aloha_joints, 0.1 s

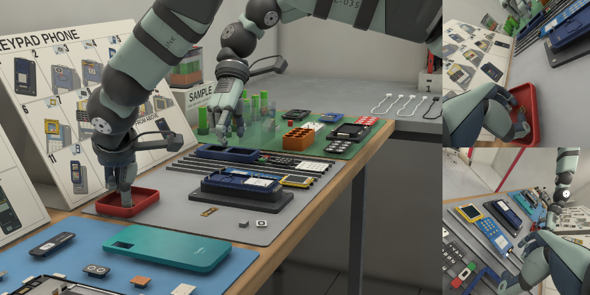R joints 107 24 55 76 30 -45 -106, 531 -73 54, -10 0 -99, -1 100 0, 35, tips 13 7 93, 13 72 94, 5 36 62, -8 33 55. L joints 115 19 13 78 -15 -20 -61, 603 167 5, 1 0 -100, -60 80 -1, 10, tips 14 -24 91, 14 -55 92, 5 -37 62, -8 -34 55. Torso joints 619. Base. Camera 62 909 354, 43 -86 -28, -90 -44 -2
[1.999, 0.328, 0.234, 1.358, -0.264, -0.356, -1.059, 0.12, 0.014, -0.024, 0.091, 0.014, -0.055, 0.092, 0.005, -0.037, 0.062, -0.008, -0.034, 0.055, 1.872, 0.423, 0.962, 1.324, 0.532, -0.782, -1.859, 0.43, 0.013, 0.007, 0.093, 0.013, 0.072, 0.094, 0.005, 0.036, 0.062, -0.008, 0.033, 0.055, 0.619, 0.000, 0.000, 0.000]

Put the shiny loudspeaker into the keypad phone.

[2.015, 0.330, 0.231, 1.369, -0.262, -0.359, -1.057, 0.12, 0.015, -0.024, 0.091, 0.014, -0.054, 0.092, 0.005, -0.037, 0.063, -0.008, -0.033, 0.055, 1.872, 0.423, 0.962, 1.325, 0.532, -0.781, -1.859, 0.44, 0.013, 0.006, 0.093, 0.013, 0.072, 0.094, 0.005, 0.037, 0.062, -0.008, 0.034, 0.055, 0.619, 0.000, 0.000, 0.000]
